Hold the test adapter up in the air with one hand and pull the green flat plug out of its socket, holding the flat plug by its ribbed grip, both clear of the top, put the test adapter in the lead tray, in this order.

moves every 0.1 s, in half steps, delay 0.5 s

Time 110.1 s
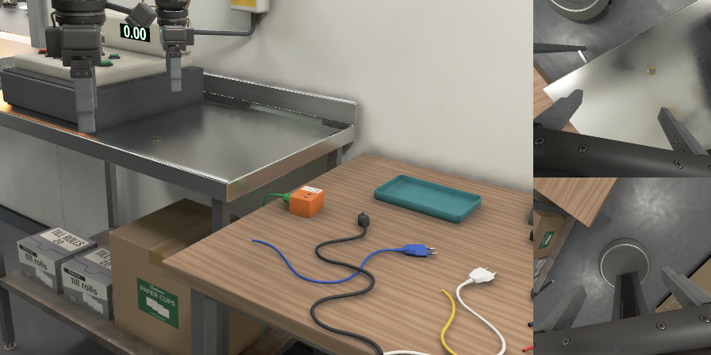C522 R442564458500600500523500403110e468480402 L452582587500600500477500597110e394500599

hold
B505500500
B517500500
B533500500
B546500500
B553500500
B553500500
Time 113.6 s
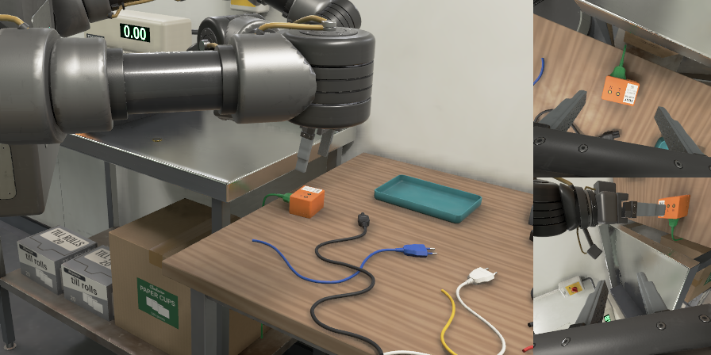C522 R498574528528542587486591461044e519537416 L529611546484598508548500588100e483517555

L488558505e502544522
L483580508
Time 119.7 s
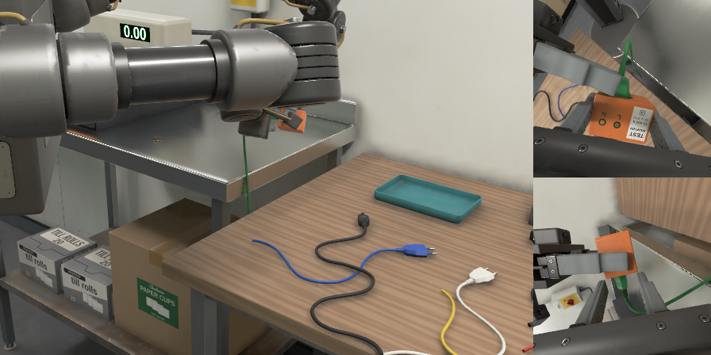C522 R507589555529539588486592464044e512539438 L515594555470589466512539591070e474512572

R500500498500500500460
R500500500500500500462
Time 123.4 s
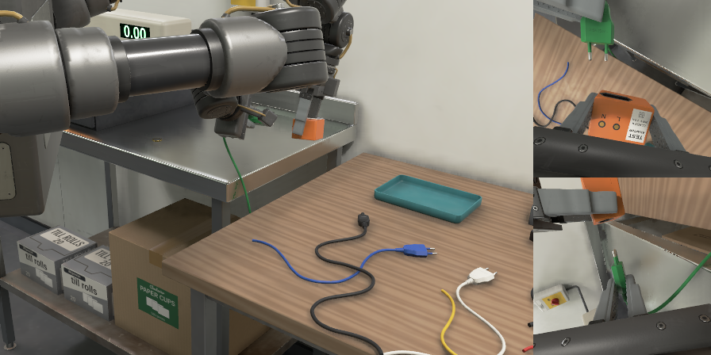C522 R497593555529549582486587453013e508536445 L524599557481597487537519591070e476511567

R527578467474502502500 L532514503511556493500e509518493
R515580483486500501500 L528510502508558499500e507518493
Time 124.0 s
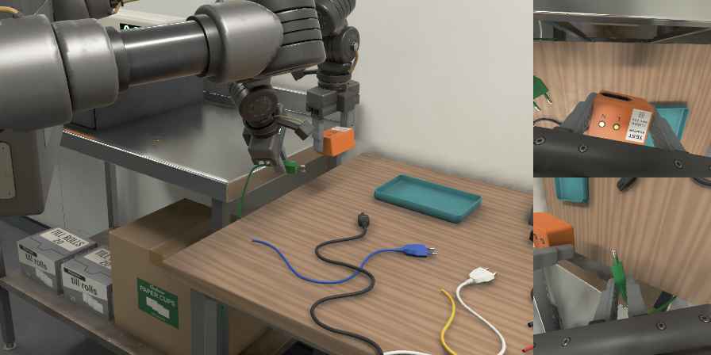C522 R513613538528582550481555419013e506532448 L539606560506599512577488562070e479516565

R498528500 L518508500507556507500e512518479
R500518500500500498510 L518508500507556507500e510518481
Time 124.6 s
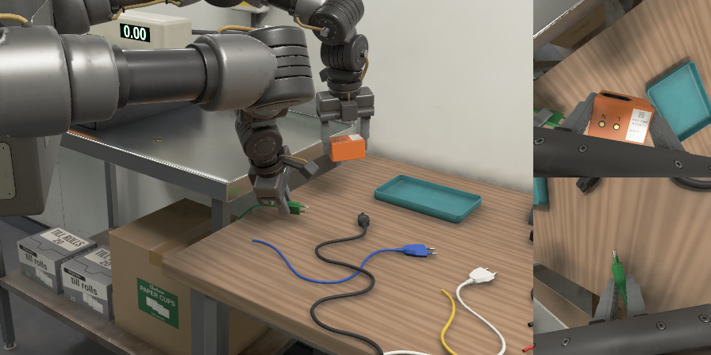C522 R515633536527586544480550416013e504544451 L547609561510599514599489506070e482521560

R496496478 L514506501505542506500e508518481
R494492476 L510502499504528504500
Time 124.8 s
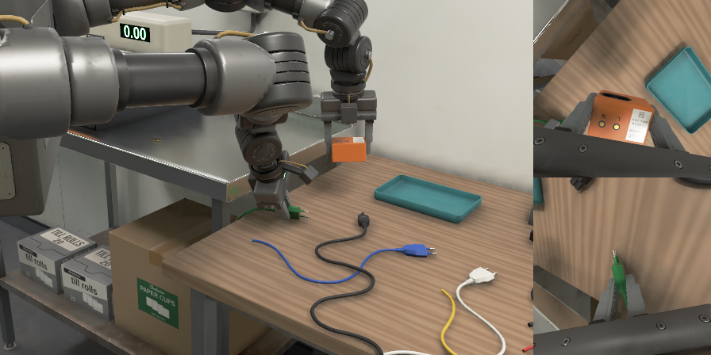C522 R515635536528585544481550415018e504546451 L548610561510598514599492486070e483523558

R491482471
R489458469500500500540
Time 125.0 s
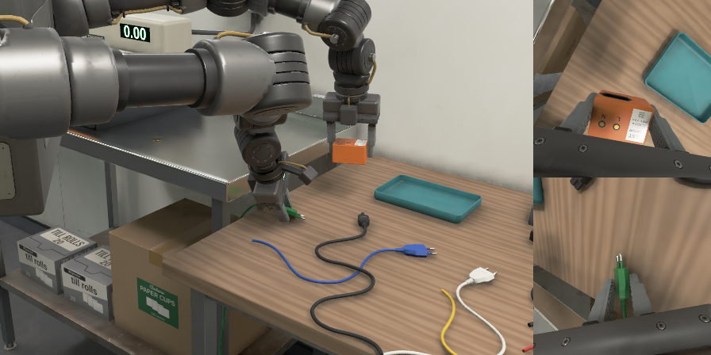C522 R515635536528585544481550416024e504546451 L550611561510599514594495467070e484525556

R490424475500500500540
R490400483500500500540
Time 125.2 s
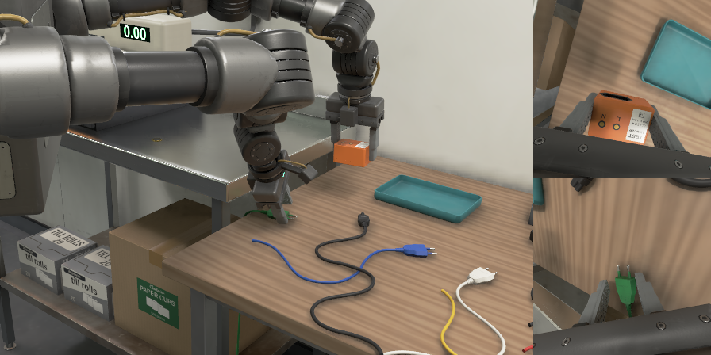C522 R515634534528585544481550415038e505545450 L552612561510599514586498450070e485527554

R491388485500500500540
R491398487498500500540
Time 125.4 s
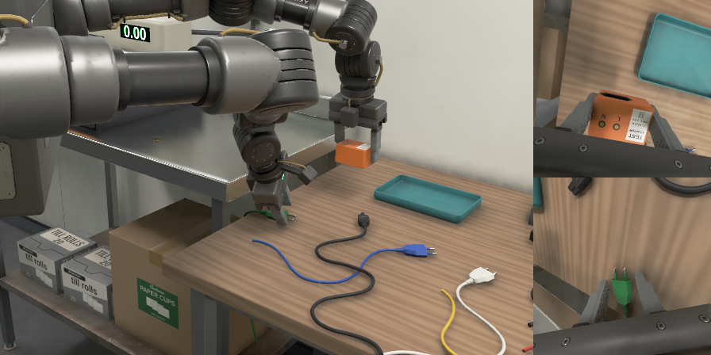C522 R514633532528585544481550415038e506544448 L553612561510599514580500440070e486529552

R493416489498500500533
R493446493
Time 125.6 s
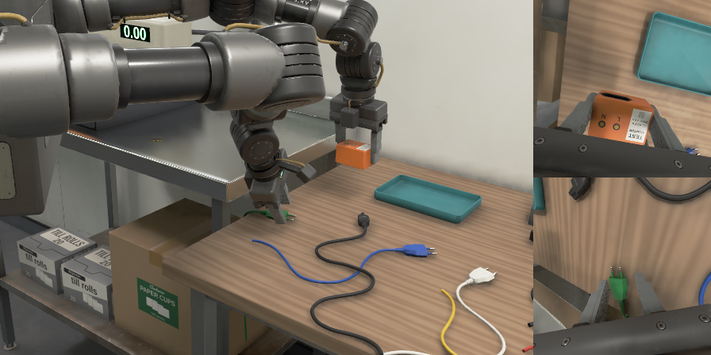C522 R513630529528585544481550416038e508541445 L553612561510598514579501439070e486529552

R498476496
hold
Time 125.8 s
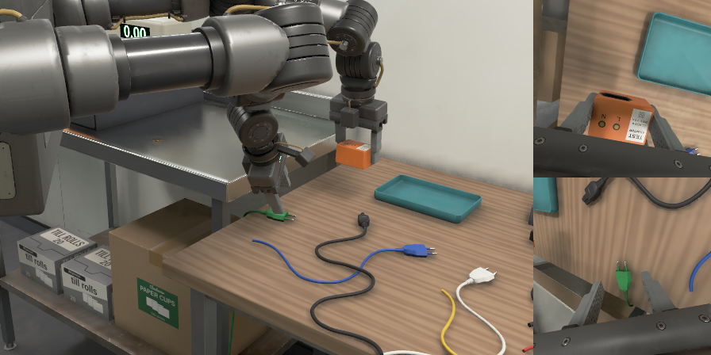C522 R513620527528585544481550416062e509533443 L553612561510598514580501439070e486529552

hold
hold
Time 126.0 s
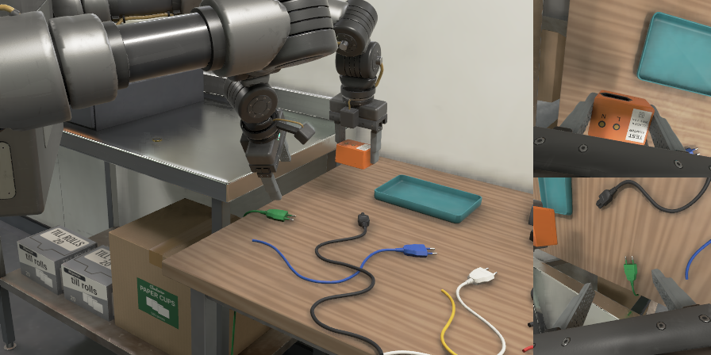C522 R512609525528585544481550416091e509525441 L553612561510598514580501440070e486529552

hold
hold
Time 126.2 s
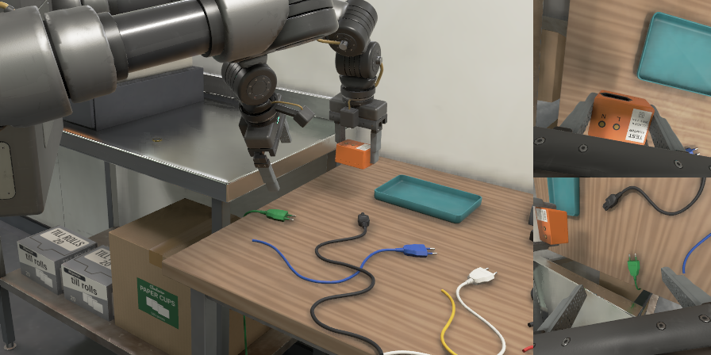C522 R511603525528585544481550415110e509521440 L553612561510598514580501440070e486529552

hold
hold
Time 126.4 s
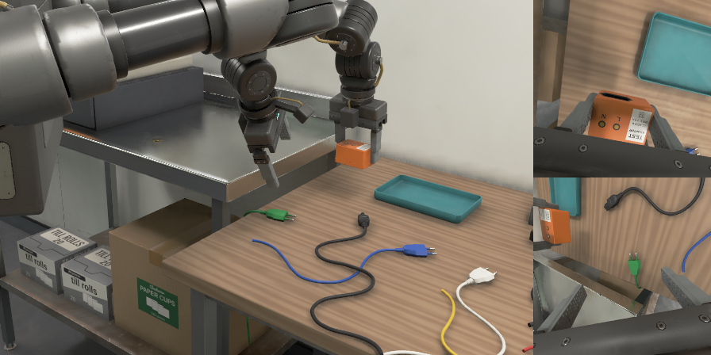C522 R511603525528586544481550415110e509520440 L553612561510598514580501440070e486529552

hold
hold
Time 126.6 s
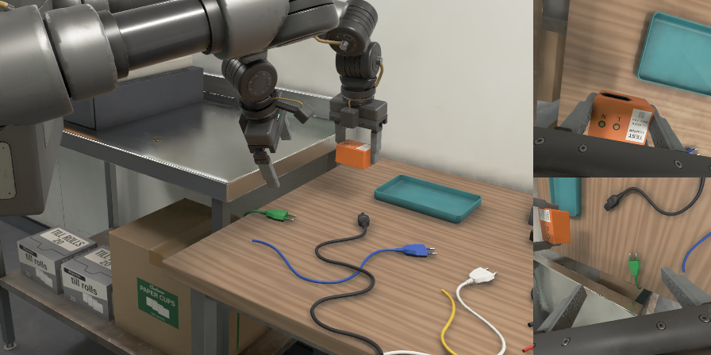C522 R511603525528586544481550415110e509520440 L553612561510598514580501440070e486529552

hold
hold
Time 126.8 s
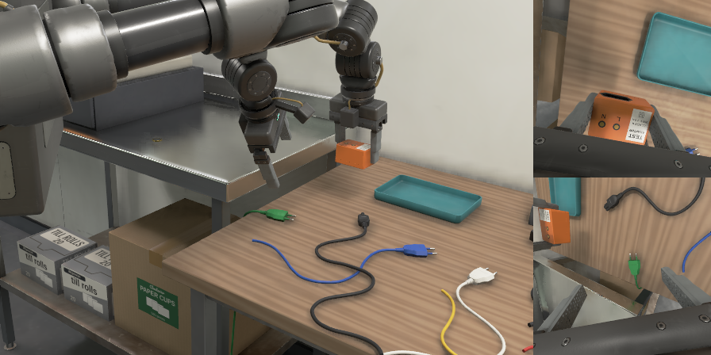C522 R511603525528586544481550415110e509520440 L553612561510598514580501440070e486529552

hold
hold
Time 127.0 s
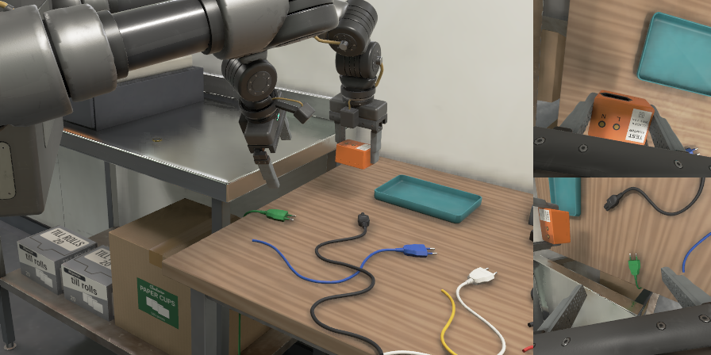C522 R511603525528586544481550415110e509520440 L553612561510598514580501440070e486529552

hold
hold
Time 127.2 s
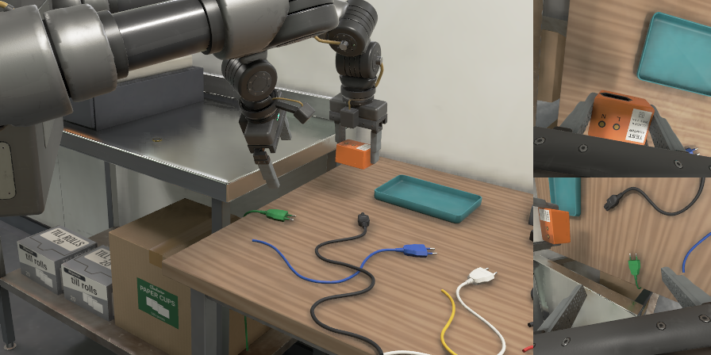C522 R511603525528586544481550415110e509520440 L553612561510598514580501440070e486529552

hold
hold
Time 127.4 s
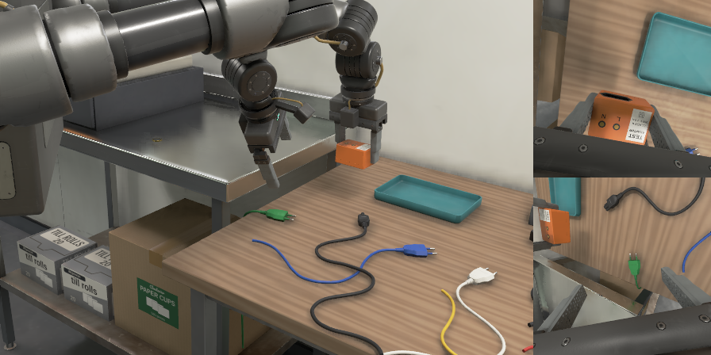C522 R511603525528586544481550415110e509520440 L553612561510598514580501440070e486529552

hold
hold
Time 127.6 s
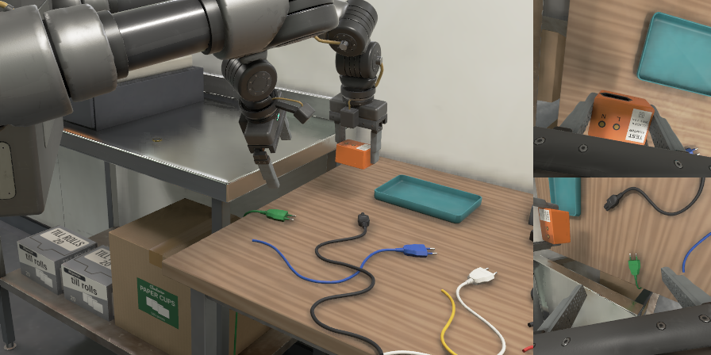C522 R511603525528586544481550415110e509520440 L553612561510598514580501440070e486529552

hold
hold
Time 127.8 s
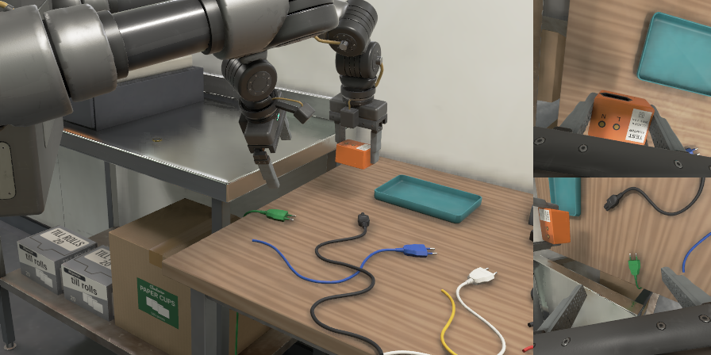C522 R511603525528586544481550415110e509520440 L553612561510598514580501440070e486529552

hold
hold
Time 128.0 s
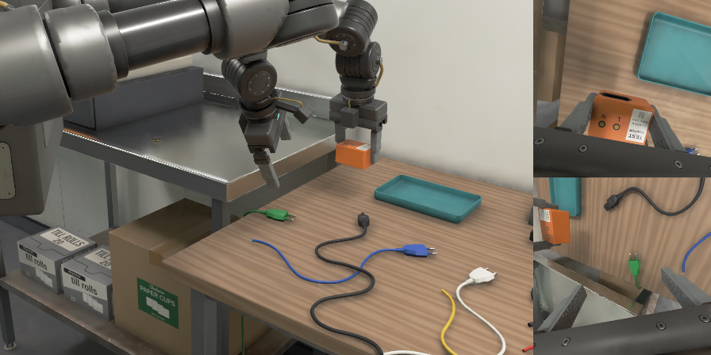C522 R511603525528586544481550415110e509520440 L553612561510598514580501440070e486529552

hold
hold
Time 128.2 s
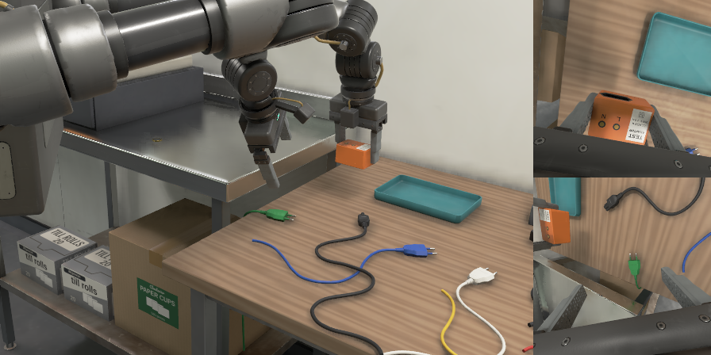C522 R511603525528586544481550415110e509520440 L553612561510598514580501440070e486529552

hold
hold
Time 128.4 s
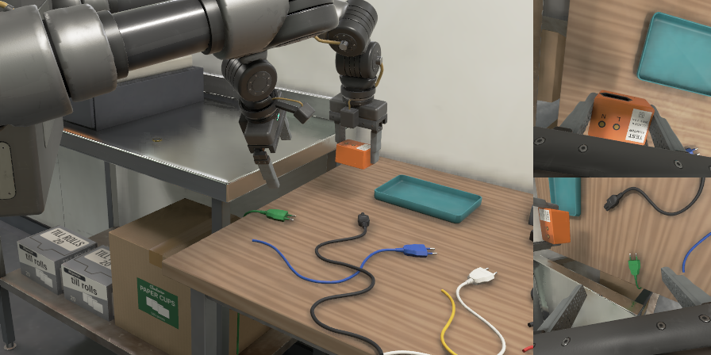C522 R511603525528586544481550415110e509520440 L553612561510598514580501440070e486529552

hold
hold
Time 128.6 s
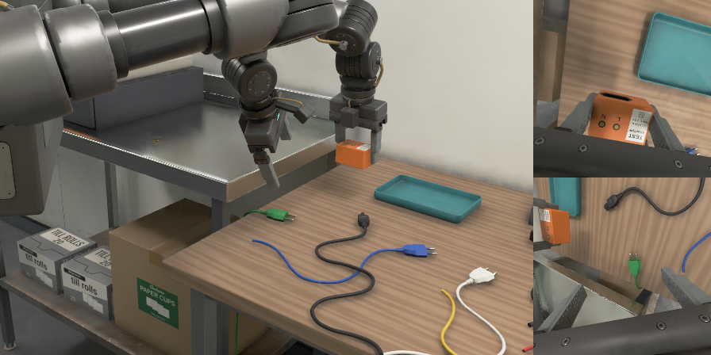C522 R511603525528586544481550415110e509520440 L553612561510598514580501440070e486529552

hold
hold
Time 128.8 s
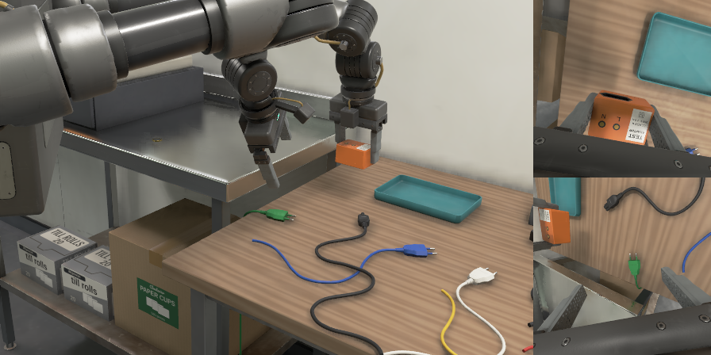C522 R511603525528586544481550415110e509520440 L553612561510598514580501440070e486529552

hold
hold
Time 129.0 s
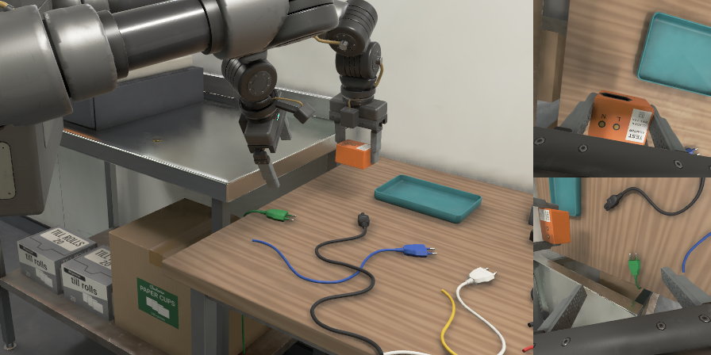C522 R511603525528586544481550415110e509520440 L553612561510598514580501440070e486529552

hold
hold
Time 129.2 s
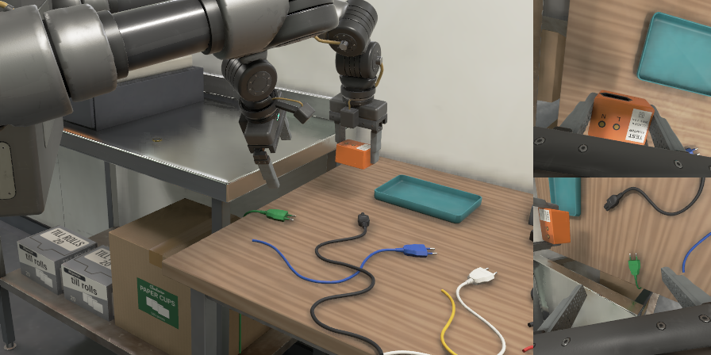C522 R511603525528586544481550415110e509520440 L553612561510598514580501440070e486529552

hold
hold
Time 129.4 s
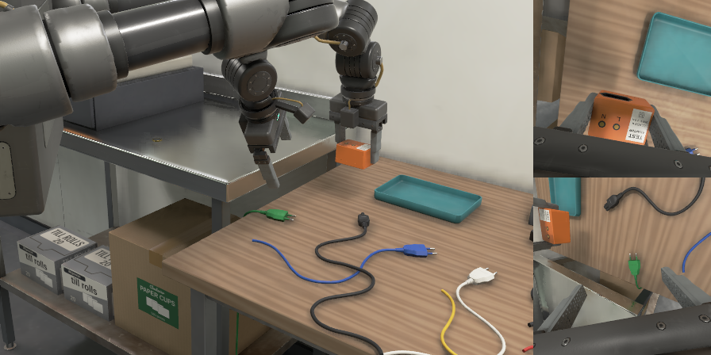C522 R511603525528586544481550415110e509520440 L553612561510598514580501440070e486529552

hold
L498498502
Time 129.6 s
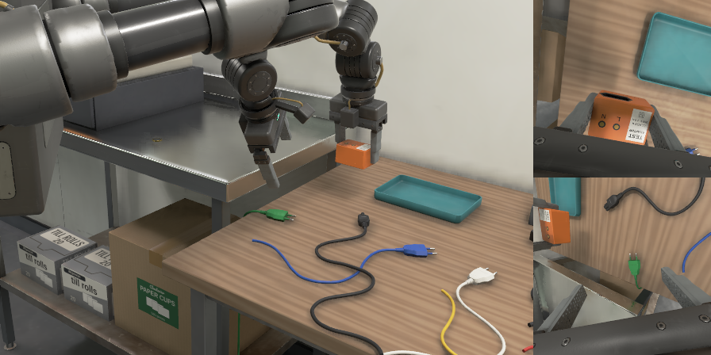C522 R511603525528586544481550415110e509520440 L553612561510598514580501440070e486529552

hold
R500498498 L498498504 B500500498
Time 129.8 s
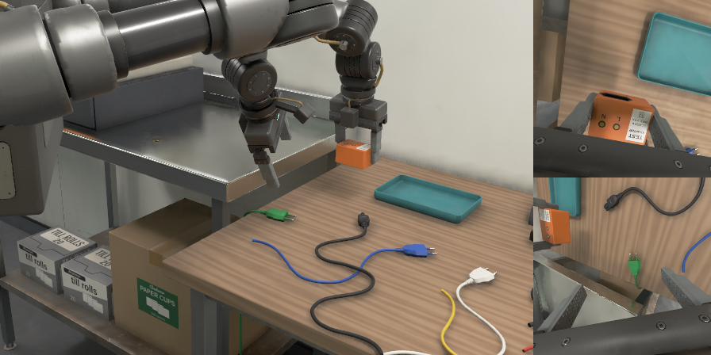C522 R511603525528586544481550415110e509520440 L553612561510598514580501440070e486529552

R502498496 L496500504 B500500496
R503498494500502500500 L496500504 B500500494
R503500492 L496498504 B500500493
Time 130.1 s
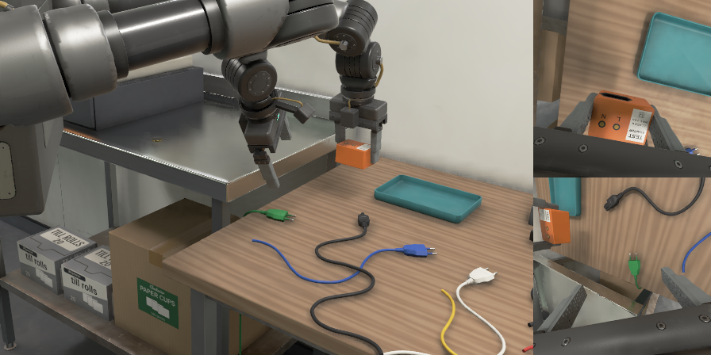C522 R511603525528586544481550415110e509520440 L553612561510598514580501440070e486529552

R501500494 L493498509500498500500 B500500492
R501500494500502500500 L489498515 B500500490
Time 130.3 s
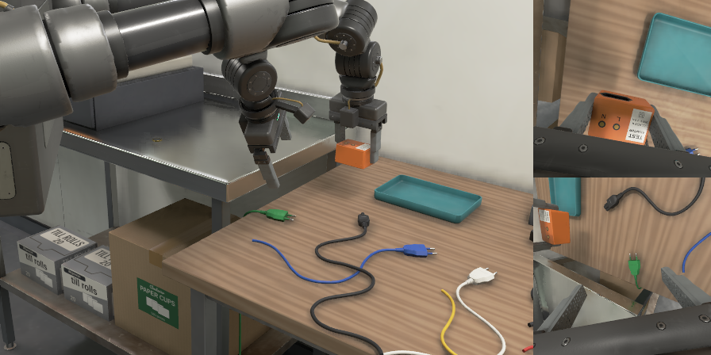C522 R511603525528586544481550415110e509520440 L553612561510598514580501440070e486528552

R501500494 L488500519500496500500 B500500489
R503500494 L488498521500496500500 B500500488
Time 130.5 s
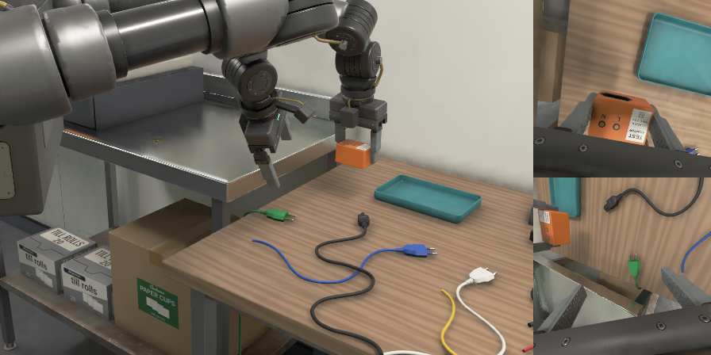C522 R511602524528586544480550415110e509520439 L553612561510598514579501439070e486528552

R503500494 L484498523500496500500 B500500487
R501500494500502500500 L482498526500494500500 B500500485
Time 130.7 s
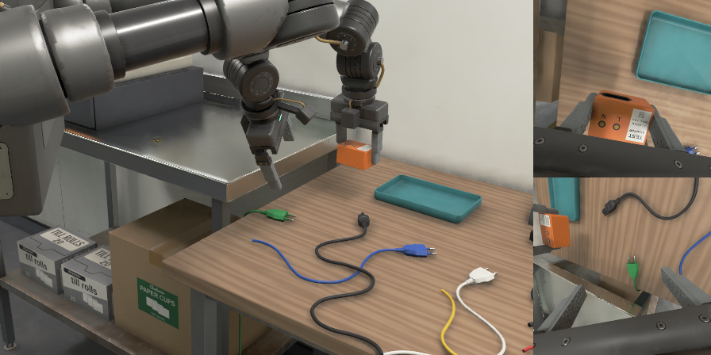C522 R513602522529586543479550416110e509520437 L554612560510598514579501438070e487528552

R501500494 L481498530500494500500 B500500484
R501498494 L479500532500494500500 B500500483
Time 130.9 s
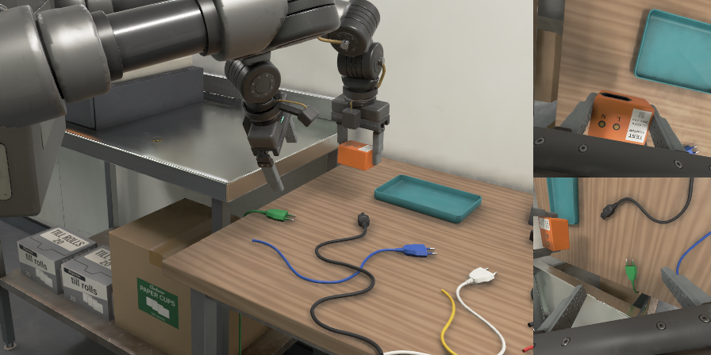C522 R514602520529586543477550416110e509520436 L554612559510598514579501438070e487528553

R503498494 L475500536500494500500 B500500481
L475500538500494502500 B500500480
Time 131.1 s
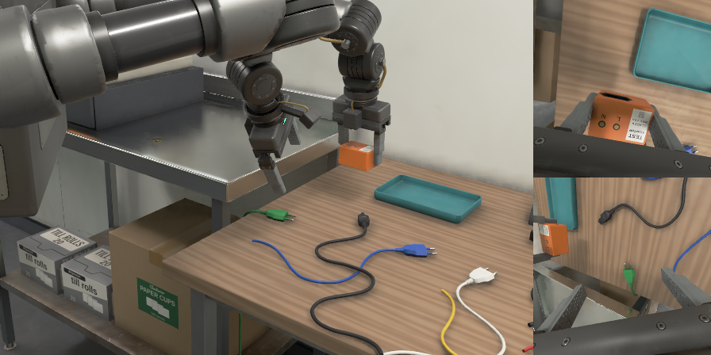C522 R515603517530586542475550417110e508520433 L555612559510598514578501438070e488527553

R502500496500502500500 L474498542500492502500 B500500480
R502500496 L472498545500492500500 B500500479
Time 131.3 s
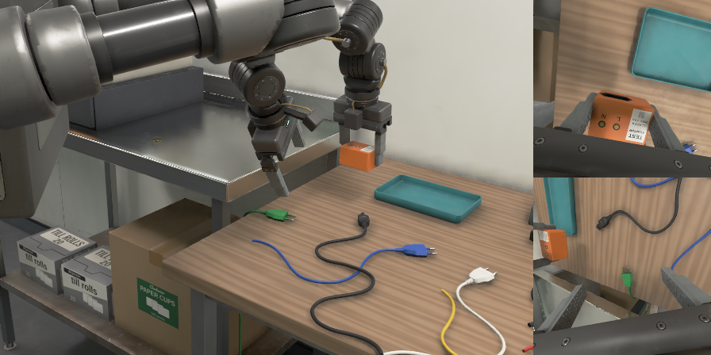C522 R516603514531586541473550417110e508520430 L555612558510598514578501438070e489526555

R500500496 L470498547500492500500 B500500478
R500500496 L468498549498492500500 B500500477
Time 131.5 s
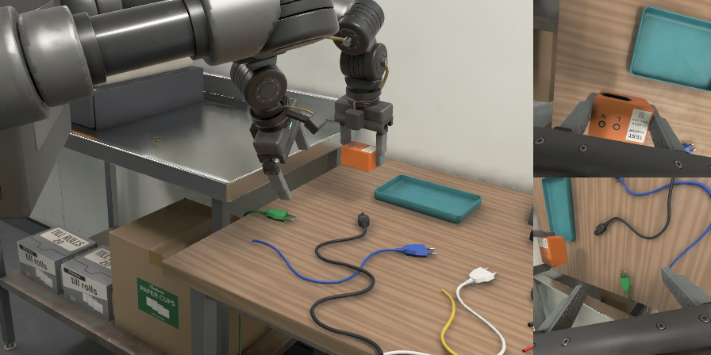C522 R518603510532586540471549418110e507520427 L556612558511598514578501437070e490526556

R500500496 L468498549500490500500 B500500477
R502500496 L466500551500490500500 B500500476
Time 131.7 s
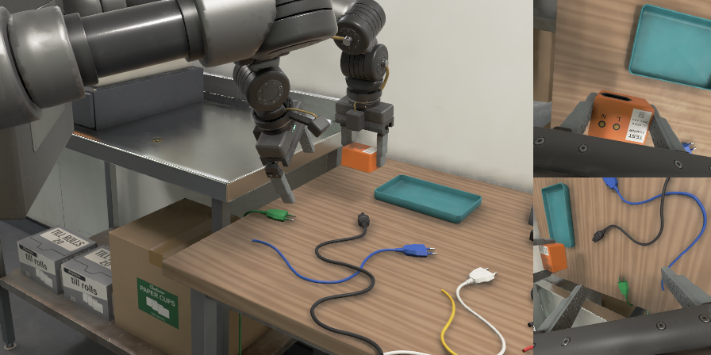C522 R520602506534586539469550419110e507520423 L556612557510598514578501437070e491525558

R500500496500502500500 L467500553500490500500 B500500475
R500500496 L465498555500490500500 B500500475
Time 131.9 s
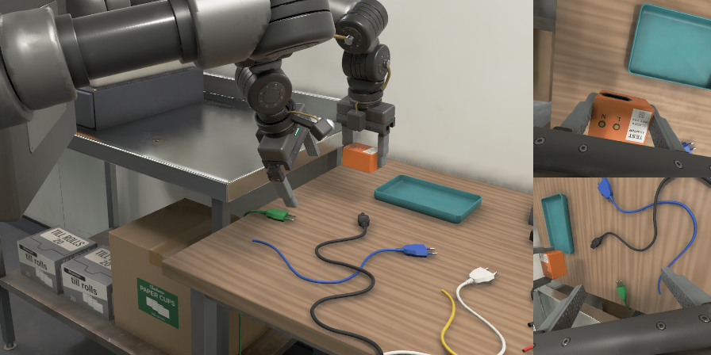C522 R521603502535586538466550420110e506520420 L556612556510598514578501437070e492525559

R500498498 L465498557500490500500 B500500475
R500498498 L463498559500490502500 B500500475
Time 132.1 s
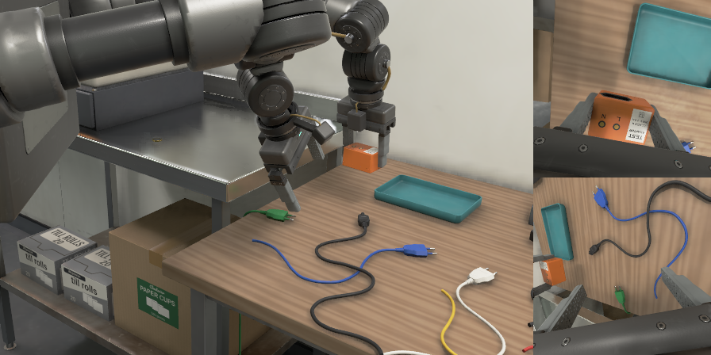C522 R523603497536586537463549421110e504520416 L557612556510599514577501436070e493524561

L463500559500490502500 B500500474
L463498557500490500500 B500500474
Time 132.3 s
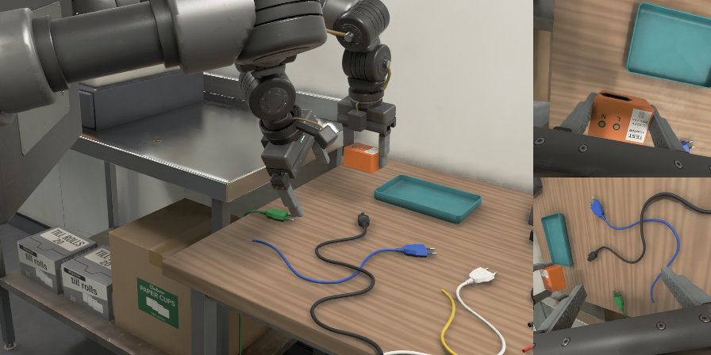C522 R524603493538586535460550423110e503520411 L557612555511598514577501437070e495523563

R500500498 L463500557500490500500 B500500474
L461498560500490500500 B500500474
